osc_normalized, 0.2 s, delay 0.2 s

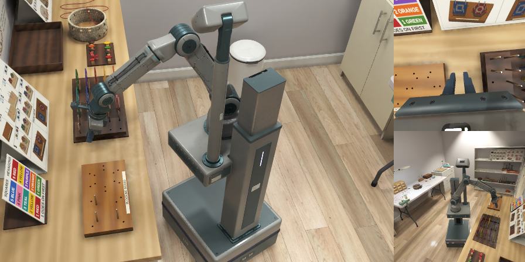R 188 565 116, 13 31 -94, 92 -39 0, 18. Base. Camera -1066 977 1458, 56 -42 -71, -56 -82 4

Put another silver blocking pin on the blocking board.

[0.235, -0.097, -0.019, 0.000, 0.000, 0.000, 0.66, 0.000, 0.000, 0.000]
